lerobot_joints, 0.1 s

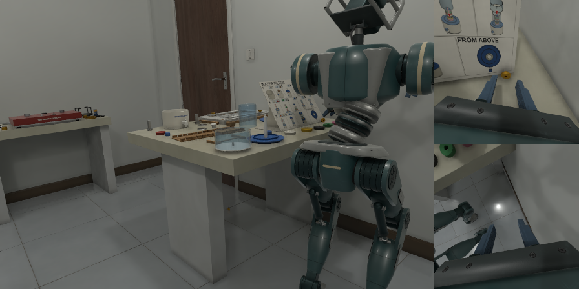R joints 103 43 -93 102 -77 77 170, 476 -124 913, 10 28 -96, 93 -37 0, 48. L joints 101 31 -128 100 50 -93 -44, 538 302 793, 44 70 -56, 85 -53 0, 40. Torso joints 261. Base. Camera -1246 -376 1055, 73 64 -22, 65 -76 -6
{"right_j1.pos": 102.7, "right_j2.pos": 43.4, "right_j3.pos": -92.6, "right_j4.pos": 102.3, "right_j5.pos": -76.6, "right_j6.pos": 77.1, "right_j7.pos": 170.2, "right_grip.pos": 43, "left_j1.pos": 101.0, "left_j2.pos": 30.8, "left_j3.pos": -128.5, "left_j4.pos": 100.3, "left_j5.pos": 50.4, "left_j6.pos": -93.4, "left_j7.pos": -44.4, "left_grip.pos": 36, "t1.pos": 260.8, "forward.pos": 0.0, "left.pos": 0.0, "turn_left.pos": 0.0}

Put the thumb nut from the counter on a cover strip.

{"right_j1.pos": 102.7, "right_j2.pos": 43.4, "right_j3.pos": -92.6, "right_j4.pos": 102.2, "right_j5.pos": -76.6, "right_j6.pos": 77.1, "right_j7.pos": 170.2, "right_grip.pos": 43, "left_j1.pos": 100.1, "left_j2.pos": 30.5, "left_j3.pos": -128.9, "left_j4.pos": 99.9, "left_j5.pos": 49.7, "left_j6.pos": -93.0, "left_j7.pos": -44.0, "left_grip.pos": 36, "t1.pos": 260.6, "forward.pos": 0.0, "left.pos": 0.0, "turn_left.pos": 0.0}
